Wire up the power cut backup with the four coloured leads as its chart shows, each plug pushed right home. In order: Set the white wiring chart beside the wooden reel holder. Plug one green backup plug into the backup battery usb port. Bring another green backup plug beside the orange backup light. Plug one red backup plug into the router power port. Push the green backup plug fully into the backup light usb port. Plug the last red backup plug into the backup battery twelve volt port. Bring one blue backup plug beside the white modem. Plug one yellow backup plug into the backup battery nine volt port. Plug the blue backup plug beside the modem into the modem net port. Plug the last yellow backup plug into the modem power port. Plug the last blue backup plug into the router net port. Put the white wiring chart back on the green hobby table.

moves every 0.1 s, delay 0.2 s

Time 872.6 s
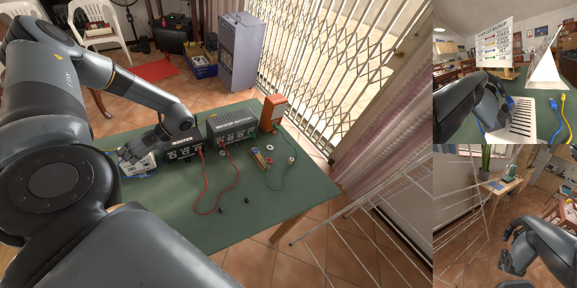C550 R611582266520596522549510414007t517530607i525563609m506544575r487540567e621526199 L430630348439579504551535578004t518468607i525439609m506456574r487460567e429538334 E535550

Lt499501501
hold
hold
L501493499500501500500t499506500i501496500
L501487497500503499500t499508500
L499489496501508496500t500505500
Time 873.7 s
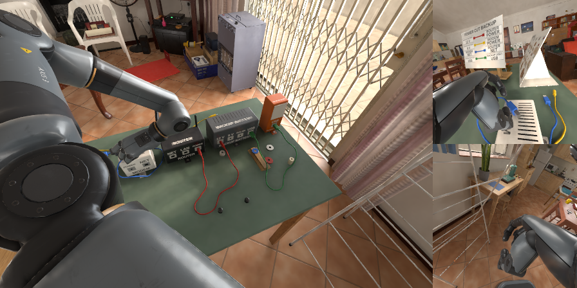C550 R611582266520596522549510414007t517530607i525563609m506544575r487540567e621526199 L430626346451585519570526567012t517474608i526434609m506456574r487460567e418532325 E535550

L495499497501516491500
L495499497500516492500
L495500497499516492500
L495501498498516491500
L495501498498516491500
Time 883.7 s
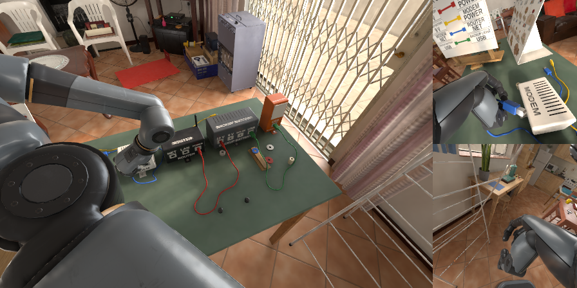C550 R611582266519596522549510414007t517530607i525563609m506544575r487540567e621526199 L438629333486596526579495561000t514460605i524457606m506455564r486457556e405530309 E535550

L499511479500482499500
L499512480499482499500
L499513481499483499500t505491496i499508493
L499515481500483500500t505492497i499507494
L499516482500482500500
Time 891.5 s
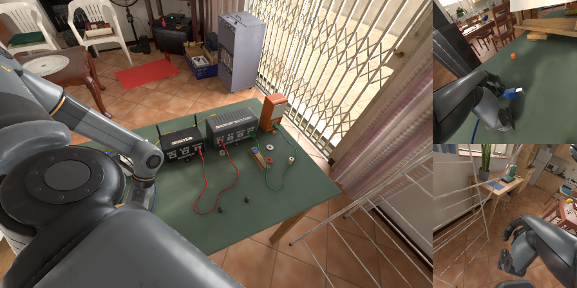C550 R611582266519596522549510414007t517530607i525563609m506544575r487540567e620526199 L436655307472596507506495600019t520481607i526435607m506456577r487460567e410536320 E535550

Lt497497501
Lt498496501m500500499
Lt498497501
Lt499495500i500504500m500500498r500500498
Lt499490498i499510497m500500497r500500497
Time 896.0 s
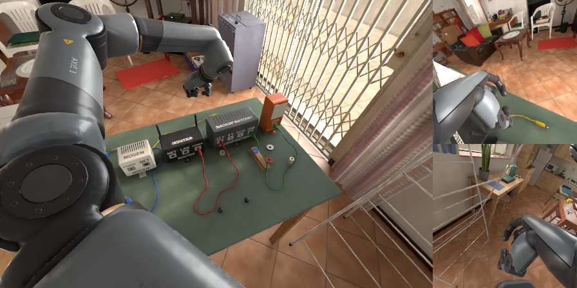C550 R611582266520596522549510414007t517530607i525563609m506544575r487540567e620526199 L489617411513596524594496467011t517473608i526434609m506456575r487460567e444537340 E535550

L501545506501516499500
L499540503501512500500
L499525501501507500500
hold
hold
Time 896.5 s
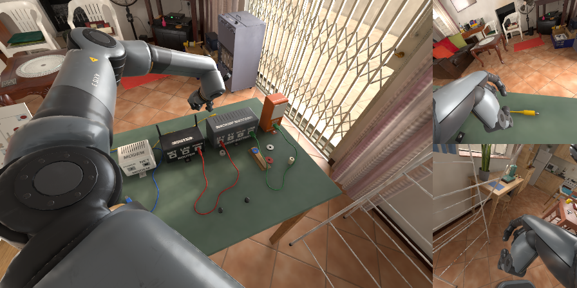C550 R611582266520596522549510414007t517530607i525563609m506544575r487540567e621526199 L491639416519596520582496442011t517473608i526434609m506456575r487460567e446546341 E535550

hold
hold
L508512505500496500500
L515524510500493500500
L515530509500492500500
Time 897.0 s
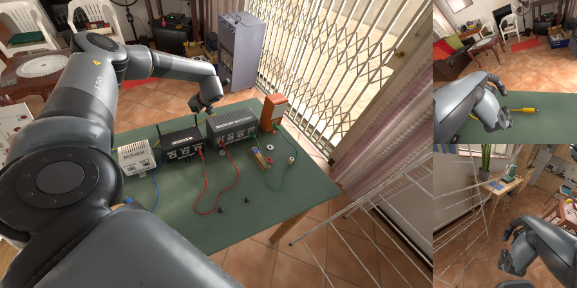C550 R611582266520596522549510414007t517530607i525563609m506544575r487540567e621526199 L491640416519596521582496442011t517473608i526434609m506456575r487460567e448548342 E535550

L510528507500493500500
L505524503
L502518501
L500510500
L500507499
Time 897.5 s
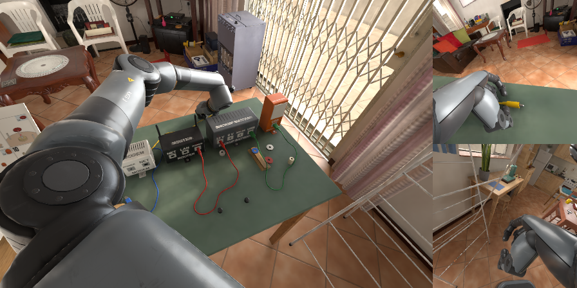C550 R611582266519596522549510414007t517530607i525563609m506544575r487540567e620526199 L497654420517596522587496451011t517473607i526434609m506456575r487460567e460559343 E535550

hold
hold
Lt500499501i500502500
Lt500497501i500504500
hold
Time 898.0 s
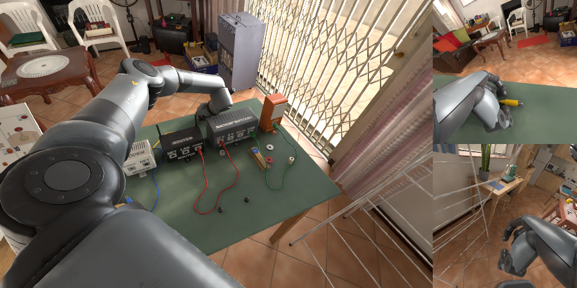C550 R611582266520596522549510414007t517530607i525563609m506544575r487540567e621526199 L497655420517596523587496451010t518472607i526435609m506456575r487460567e460559343 E535550

Lt500497501i500504501
Li500504501
Lt500498501i500504501
Lt500497501i500505500
Li499505500
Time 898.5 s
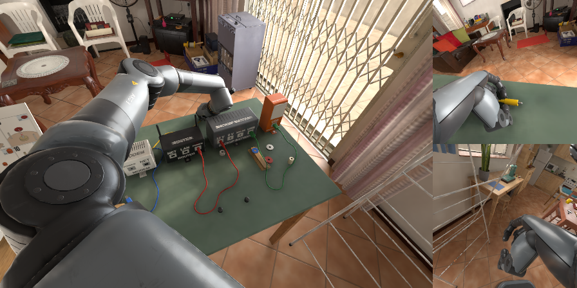C550 R611582266519596522549510414007t517530607i525563609m506544575r487540567e621526199 L497655420518596523587496451005t518470607i525440609m506456575r487460567e460559343 E535550

Lt499497501i499505500
Lt499501501i500499500
Lt500493497i499507495m500500498r500500499
Lt502484492i499515489m500500497r500500497
L498506500t503478489i498520486m500500497
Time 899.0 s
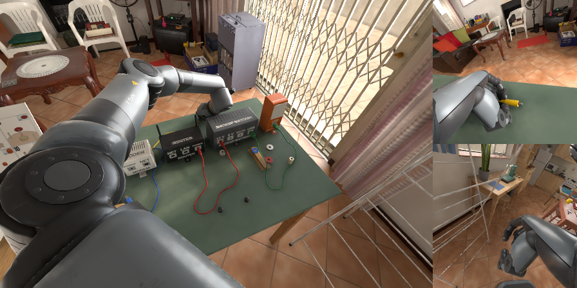C550 R611582266519596522549510414007t517530607i525563609m506544575r487540567e621526199 L498655420518596523587496451001t518468606i525444608m506456575r487460567e461560343 E535550

Li498517488m500500497r500500497
L497504500t504478490i499519487m500500497r500500497
L497498499m500500497r500500497
L497490499m500500497r500500497
L499480500m500500497r500500497
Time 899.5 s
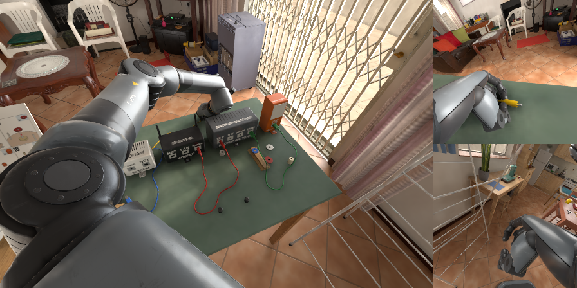C550 R611582266519596522549510414007t517530607i525563609m506544575r487540567e620526199 L498655420518596522587495451000t516465605i524447607m506456570r487460562e460559343 E535550

L500472500t506485493i499515490m500500497e492479501
L500468499t505489496i499512493m500500497r500499497
L500468500t504493498i499509496m500500497
L500480500t504495498i500507496m500499498r500499499
L500493501t504497500i500504498m500500501r500499501
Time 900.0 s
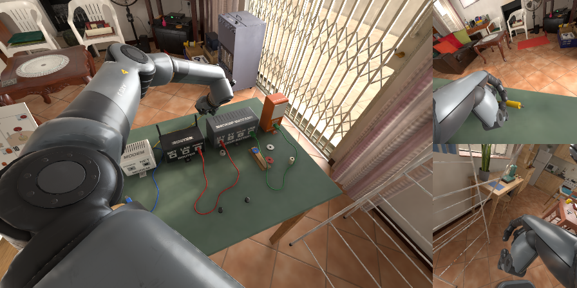C550 R611581266519596522549510414007t517530607i525563609m506544575r487540567e620526199 L497642420517596523587496451000t514462606i524450608m506456565r487459558e455549343 E535550

L500500500m500500503r500500503
Lm500501504r500500503
Lm500500504r500501503
hold
hold
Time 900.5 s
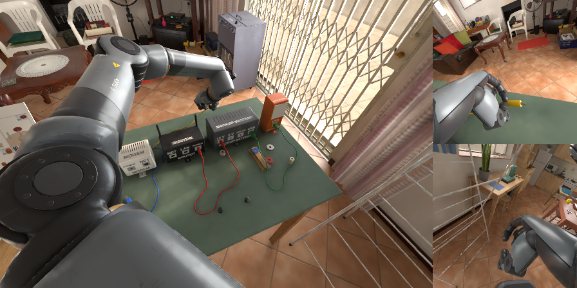C550 R611581266520596522549510414007t517530607i525563609m506544575r487540567e621526199 L497639420517596522587496451000t515463608i524450609m506456567r487458560e455548343 E535550

L500482499500497500500
L500463497500494500500
L500451495500491500500t503495498r500500501
L500450491499487501500m500500501
L500451487499485501500r500500501
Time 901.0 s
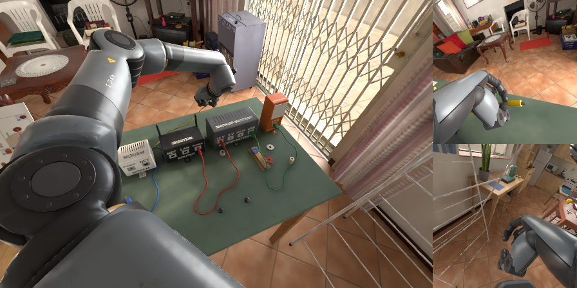C550 R611582266520596522549510414007t517530607i525563609m506544575r487540567e621526198 L497629419516596524590496456000t515463608i524450609m506456569r487459561e452542342 E535550

L500455481499485501500r500500501
L500468468499485501500m500500501
L499483457499485501500r500500501
L502493451499485501500
L505498450498485501500
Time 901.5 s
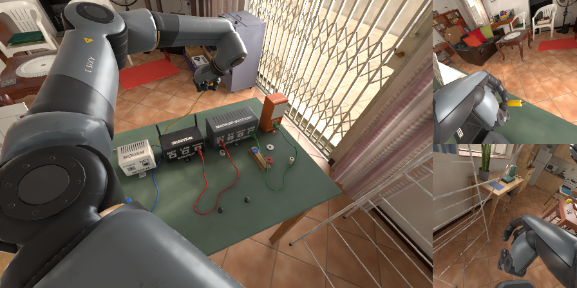C550 R611582266519596522549510414007t517530607i525563609m506544575r487540567e620526199 L496607407508596526598497482000t515463608i524450610m506456571r487459563e449533340 E535550

L509501449498485501500
L511501449498485501500
L513501449498485501500
L514501449498485500500e512496502
L518501451498485500500e519487501
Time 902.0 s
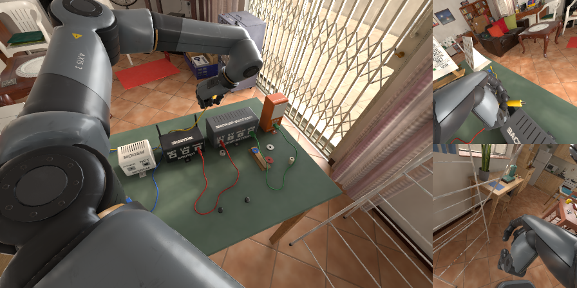C550 R611582266519596522549510414007t517530607i525563609m506544575r487540567e621526199 L500606380500597525600498509000t515463608i524450610m506456571r487459563e449533340 E535550

L522500453498485500500e524487501
L528500456498485500500e530493502
L533501460498484500500e533498502
L537502465498485500500
L540505469498485500500
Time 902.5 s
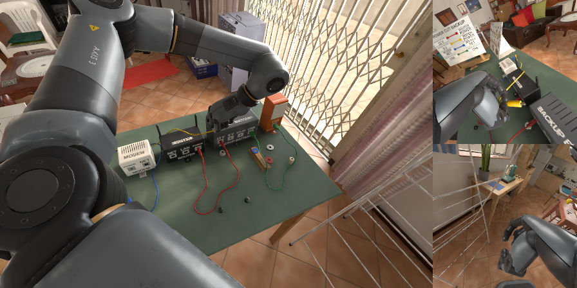C550 R611582266520596522549510414007t517530607i525563609m506544575r487540567e621526199 L511606355493597522593498536000t515463608i524450610m506456571r487459563e462529341 E535550

L540514473498485500500
L536524477498485499500
L527536483498485499500
L516545491499485499500
L508551498499485499500
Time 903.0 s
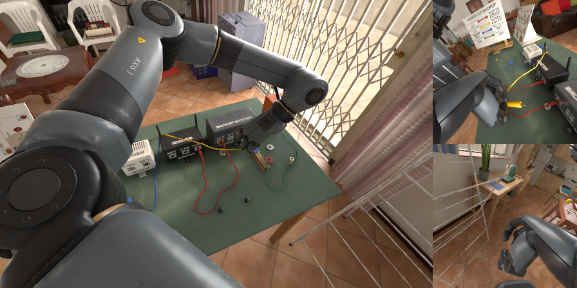C550 R611582266520596522549510414007t517530607i525563609m506544575r487540567e620526199 L530613340487598517580500560000t515463608i524450610m506456571r487459563e480539341 E535550

L503551504499486499500
L498547510499489499500
L494540515499493499500
L491527519500496499500
L491515520
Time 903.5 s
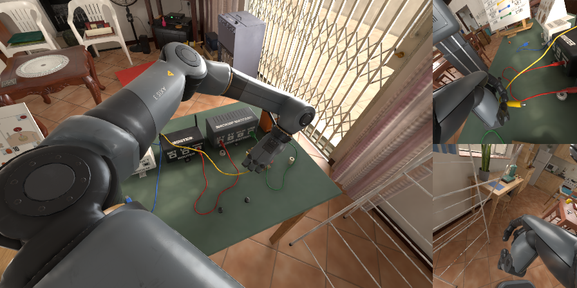C550 R611582266520596522549510414007t517530607i525563609m506544575r487540567e621526199 L533639341483598511563502577000t515463608i524449610m506456571r487459563e485555340 E535550

L494507513
hold
hold
L500499500
Lm500500499r500500499
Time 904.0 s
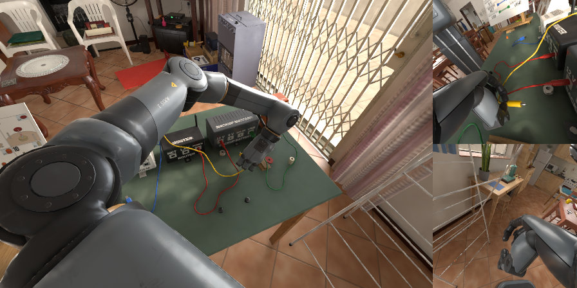C550 R611582266520596522549510414007t517530607i525563609m506544575r487540567e621526199 L530645347484598511561502579000t515463608i524449610m506456571r487459563e485558340 E535550

hold
L497500506
L494501517500499500500
L491501524500498500500
L489501526500497500500
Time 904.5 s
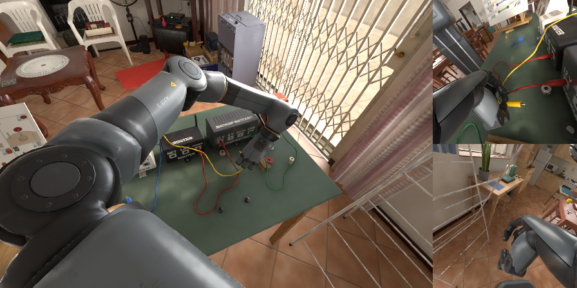C550 R611582266519596522549510414007t517530607i525563609m506544575r487540567e621526199 L529645351484598511561501579000t515463608i524449610m506456570r487459562e484558340 E535550

L490500523
L493500518
L496500511501500500500
L498500504
hold
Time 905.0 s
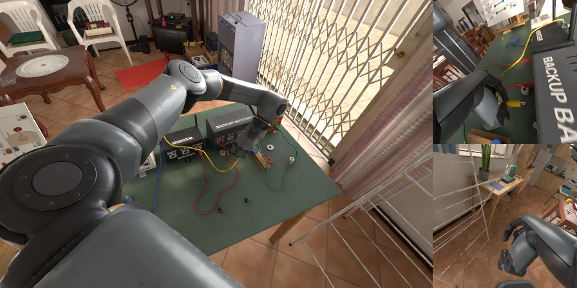C550 R611582266520596522549510414007t517530607i525563609m506544575r487540567e621526199 L525645362484598510559501581000t515463608i524449610m506456570r487459562e484559340 E535550

hold
L498499507
L495499513
L495500512
L496500508
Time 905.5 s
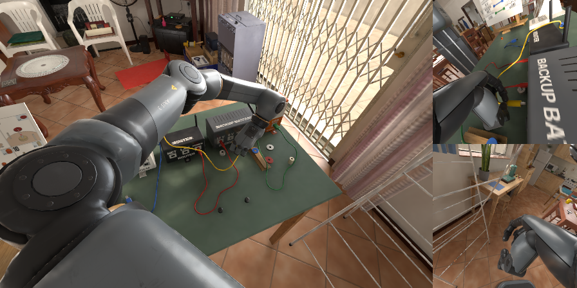C550 R611582266520596522549510414007t517530607i525563609m506544575r487540567e621526199 L524645365484598511559501581000t515463608i524449610m506456570r487459562e484560340 E535550

L497500507
L497500507
hold
hold
Lm500500501r500500501
